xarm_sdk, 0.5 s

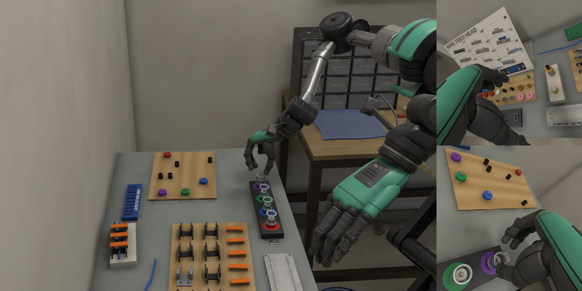R 357 -416 78, 4 1 -100, 39 -92 1, 29, tips 15 24 125, 24 69 126, 6 68 125, -10 40 59, -22 40 54. L 564 192 322, 0 0 -100, -100 0 0, 96, tips 15 12 123, 21 -106 124, 4 -106 125, -13 -107 122, -28 -104 102. Base. Camera 1029 693 827, -39 -79 -47, -90 44 0
right.set_servo_cartesian([356.9, -416.1, 78.5, 179.4, -2.4, 23.2])
right.set_gripper_position(260)
right.move_thumb(14.6, 24.4, 124.5)
right.move_index(24.2, 69.2, 125.6)
right.move_middle(5.7, 68.4, 124.9)
right.move_ring(-9.8, 40.0, 59.4)
right.move_little(-22.0, 40.2, 54.2)
left.set_servo_cartesian([564.1, 191.6, 321.6, 179.9, -0.1, -90.0])
left.set_gripper_position(850)
left.move_thumb(15.1, 12.0, 123.1)
left.move_index(21.1, -105.7, 124.2)
left.move_middle(4.0, -106.2, 125.3)
left.move_ring(-12.5, -106.9, 121.5)
left.move_little(-28.1, -104.4, 102.2)
base.move(0.0, 0.0, 0.0)

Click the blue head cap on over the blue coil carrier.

right.set_servo_cartesian([437.0, -480.8, 91.2, 179.4, -1.1, 23.2])
right.move_thumb(15.4, 24.6, 124.6)
right.move_index(23.2, 68.3, 125.6)
right.move_middle(6.7, 68.4, 124.9)
right.move_ring(-9.8, 40.0, 64.8)
right.move_little(-20.9, 39.5, 58.7)
left.set_servo_cartesian([564.4, 191.5, 321.4, 179.9, -0.1, -90.0])
base.move(0.1, -0.1, 0.0)
